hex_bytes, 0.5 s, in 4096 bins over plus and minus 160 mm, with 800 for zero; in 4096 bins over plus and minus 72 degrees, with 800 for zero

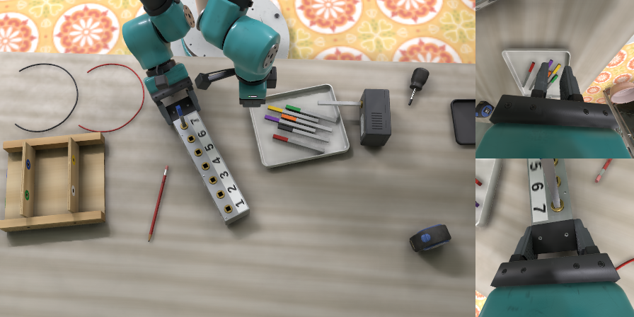R -165 1116 507, 37 59 -71, -89 0 -46, 60. L -5 1034 506, -3 100 -4, -1 4 100, 23. Camera 1140, -3 94 33, 100 3 0

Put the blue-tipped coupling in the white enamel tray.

8007FF80080080080077FB667CE7B0889B74606C0A
